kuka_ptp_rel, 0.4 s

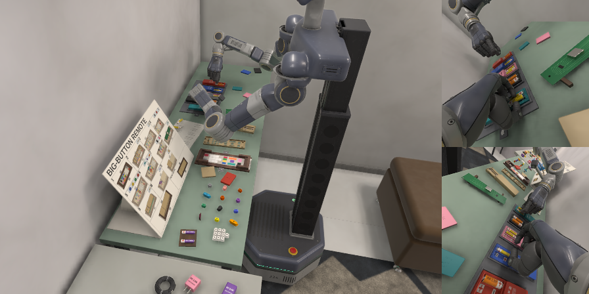R joints 63 56 -53 64 79 -108 -97, 462 -404 71, 0 0 -100, 0 100 0, 4, tips 18 33 107, 18 61 108, 6 44 74, -10 40 66, -21 39 60. L joints 1 53 -74 63 84 -46 -47, 463 -198 15, -2 -20 -98, -1 98 -20, 4, tips 18 -33 106, 18 -60 108, 6 -44 69, -10 -41 60, -21 -40 54. Torso joints 577. Base. Camera 164 1177 915, 13 -76 -63, -98 -19 3

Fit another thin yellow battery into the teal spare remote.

R: GRIP(3.9)
L: PTP_REL {A1 -0.68, A2 1.63, A3 -0.93, A4 0.28, A5 -1.64, A6 -0.89, A7 3.19}
L: GRIP(4.3)
L: SET_middle({middle_x 0.0, middle_y 0.6, middle_z 2.7})
L: SET_ring({ring_x 0.1, ring_y -0.2, ring_z 2.6})
L: SET_little({little_x 0.2, little_y -0.1, little_z 5.2})
